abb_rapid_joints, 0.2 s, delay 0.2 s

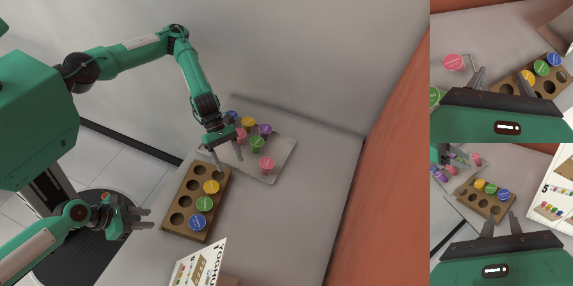R joints 98 33 -106 126 -136 42 62, 517 41 155, 44 63 -64, 82 -58 0, 32. L joints 49 79 -57 119 -115 42 20, 589 360 113, 66 -31 -69, -42 -91 0, 70. Torso joints 574. Base. Camera 912 -195 982, -37 53 -77, 83 56 -1
T_ROB_R: MoveAbsJ [97.9,32.9,-106.3,125.7,-136.0,41.9,61.9], vmax, fine, tool0;
T_ROB_R: g_MoveTo 31.7;
T_ROB_L: MoveAbsJ [48.9,78.7,-56.9,119.5,-114.8,42.4,20.4], vmax, fine, tool0;
T_ROB_L: g_MoveTo 70.1;
Set_torso [574.3];
Set_base [0.0,0.0,0.0];

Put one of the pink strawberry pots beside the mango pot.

T_ROB_R: MoveAbsJ [97.8,32.9,-106.3,125.7,-136.2,41.9,61.9], vmax, fine, tool0;
T_ROB_L: MoveAbsJ [50.1,79.3,-58.5,108.0,-110.5,37.5,15.6], vmax, fine, tool0;
